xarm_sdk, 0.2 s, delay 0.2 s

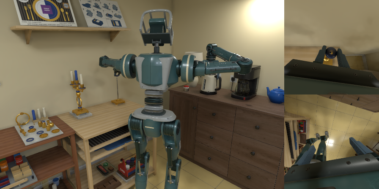R 300 -335 409, 0 0 -100, 0 -100 0, 110. L 574 611 319, 44 55 -71, 78 -63 0, 35. Base. Camera -1218 -381 696, 89 35 -28, 36 -93 -2
right.set_servo_cartesian([299.7, -334.8, 409.2, -179.8, 0.0, 0.0])
right.set_gripper_position(850)
left.set_servo_cartesian([574.4, 611.3, 318.8, -180.0, -44.5, 51.1])
left.set_gripper_position(270)
base.move(0.0, 0.0, 0.0)

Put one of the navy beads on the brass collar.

right.set_servo_cartesian([299.5, -335.1, 409.2, -179.8, 0.0, 0.0])
left.set_servo_cartesian([577.8, 614.9, 309.7, -180.0, -44.6, 51.0])
left.set_gripper_position(190)
base.move(-0.2, 0.0, 0.0)
